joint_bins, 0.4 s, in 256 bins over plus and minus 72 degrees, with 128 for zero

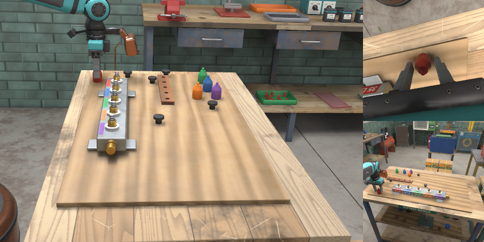R joints -22 -3 110 0 73 19, 572 211 44, 0 0 -100, -7 100 0, 45. Camera 788 -1309 525, 5 92 -40, 100 -4 5

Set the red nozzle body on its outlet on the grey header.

128 128 129 128 127 128 104
